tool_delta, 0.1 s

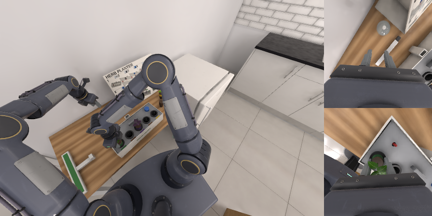R -245 609 206, 0 100 1, -2 -1 100, 36. L -428 557 432, 5 98 21, 98 0 -22, 36. Base. Camera 710, 0 81 59, 100 0 0

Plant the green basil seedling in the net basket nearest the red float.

R499500501500500500514 L500500500 B500500500
